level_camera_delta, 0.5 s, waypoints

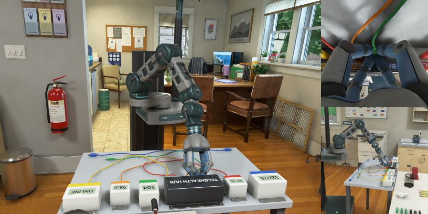R 160 468 743, 7 83 -55, 78 -39 -49, 11, tips 0 -18 157, 18 0 157, 0 12 154, -13 0 155. Base. Camera 509, 1 26 97, 100 -3 0

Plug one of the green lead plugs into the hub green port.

R500500497500500500489t500507497i489500495m500495498r505500498
